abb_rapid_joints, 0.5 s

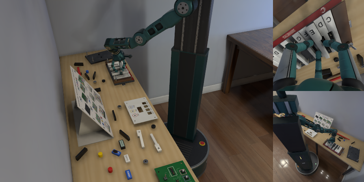R joints 90 44 34 -34 -94 -73, 35 -478 49, 8 7 -99, 96 -27 6, 33, tips 0 -26 153, 21 12 153, -21 12 153. Torso joints 756. Base. Camera 1352 353 954, -72 -38 -58, -45 89 -3
MoveAbsJ [89.5,44.2,34.2,-33.6,-93.7,-73.3], vmax, fine, tool0;
g_MoveTo 33.0;
Set_thumb [0.0,-25.9,152.5];
Set_index [20.6,11.9,152.7];
Set_middle [-21.4,12.3,152.7];
Set_torso [756.0];
Set_base [0.0,0.0,0.0];

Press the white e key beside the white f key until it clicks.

MoveAbsJ [89.3,41.8,42.5,-33.6,-99.0,-76.3], vmax, fine, tool0;
Set_thumb [0.0,-25.4,153.3];
Set_index [21.0,11.8,152.7];
Set_middle [-21.3,12.1,152.4];
